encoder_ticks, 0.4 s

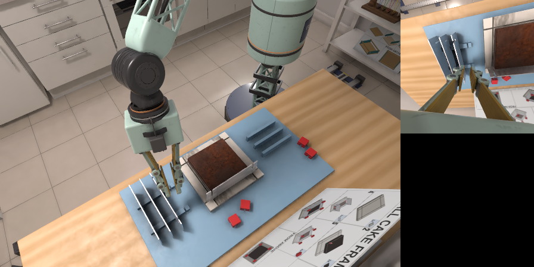R joints 95 57 74 23 39 -67, 23 -1027 121, 23 -23 -95, 71 70 0, 18. Torso joints 221. Base. Camera 273 -1250 793, -32 50 -81, 88 48 -5
3130,2696,2892,2315,2491,1289,18,221,0,0,2048

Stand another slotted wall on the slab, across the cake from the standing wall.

3190,2734,2848,2523,2579,956,18,221,0,0,2048
